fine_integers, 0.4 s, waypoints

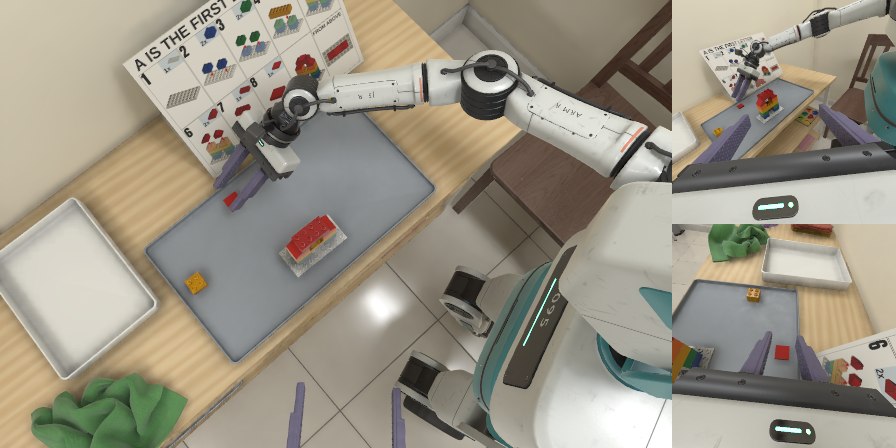R 679 24 68, 28 69 -67, 92 -39 -1, 44. L 303 221 243, 41 -82 -41, -89 -46 2, 128. Camera 357 168 1029, 11 -20 -97, -86 -50 0
67948,2414,6832,-20967,-13916,-9294,4437,30308,22118,24314,19163,-11496,12242,12800

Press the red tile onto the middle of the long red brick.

68091,2398,5666,-20631,-14331,-9163,4437,30301,22117,24313,19153,-11496,12244,12800
